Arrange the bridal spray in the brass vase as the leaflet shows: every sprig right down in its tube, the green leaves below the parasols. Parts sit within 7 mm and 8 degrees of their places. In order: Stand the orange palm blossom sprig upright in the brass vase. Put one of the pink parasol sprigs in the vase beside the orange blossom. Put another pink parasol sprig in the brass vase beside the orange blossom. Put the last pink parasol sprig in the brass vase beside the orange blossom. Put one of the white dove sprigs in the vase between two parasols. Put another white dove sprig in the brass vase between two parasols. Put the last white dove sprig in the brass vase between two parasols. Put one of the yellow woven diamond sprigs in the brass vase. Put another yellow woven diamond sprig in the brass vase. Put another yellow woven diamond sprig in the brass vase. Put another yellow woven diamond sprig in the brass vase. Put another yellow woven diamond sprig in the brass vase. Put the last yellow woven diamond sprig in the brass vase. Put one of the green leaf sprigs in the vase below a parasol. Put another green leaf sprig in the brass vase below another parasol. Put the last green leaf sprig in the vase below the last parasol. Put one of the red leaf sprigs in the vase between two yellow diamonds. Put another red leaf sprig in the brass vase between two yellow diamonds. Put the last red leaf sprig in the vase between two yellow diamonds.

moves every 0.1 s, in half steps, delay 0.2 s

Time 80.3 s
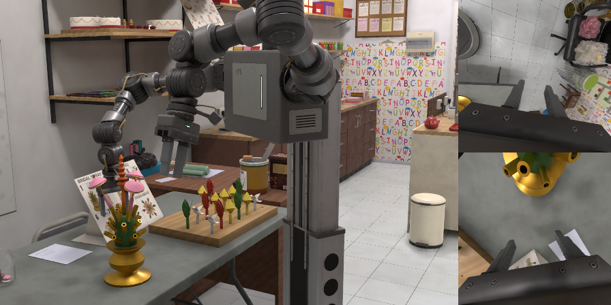C511 R394644727500600500421500439079e410534770 L466569553483595473452468419041e528482546

L498498504 B500500466
R501502504 B500500459
L498500504 B500500452
B500500447
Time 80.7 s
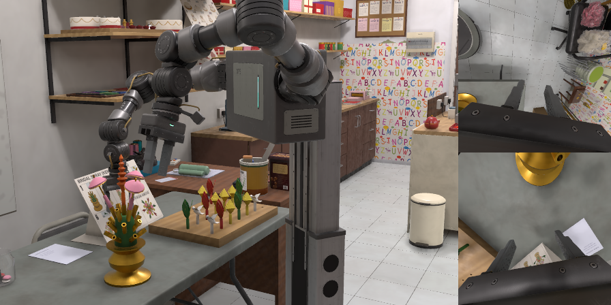C511 R398644740500600500416500446079e416534780 L454569560480595475445468423041e517482547

B500500440
L498498501 B500500434
R500500503 B500500429
R501500504 B500500427
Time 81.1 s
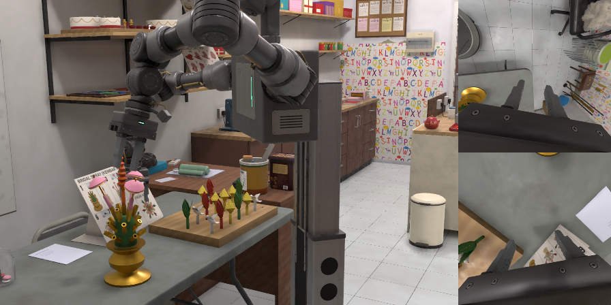C511 R408644765500600500408500461079e432534800 L433569578476595478432468434041e494482554

B500500423
B500500421
B500500419
B500500418
